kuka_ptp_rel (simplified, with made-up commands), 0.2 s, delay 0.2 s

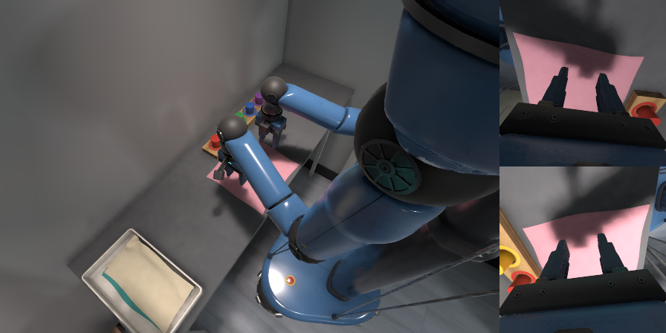R joints -21 -1 110 0 -109 -68, 400 -96 77, 0 0 -100, -100 3 0, 46. L joints -20 -1 109 0 -108 -71, 405 94 76, 0 0 -100, 100 -3 0, 46. Torso joints 713. Base. Camera 124 408 748, 33 -46 -83, -82 -58 -1

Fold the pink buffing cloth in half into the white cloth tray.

R: PTP_REL {A1 -0.06, A2 -0.44, A3 -1.71, A4 0.01, A5 2.17, A6 0.06}
L: PTP_REL {A1 -0.07, A2 -0.43, A3 -1.56, A4 -0.02, A5 2.00, A6 0.06}
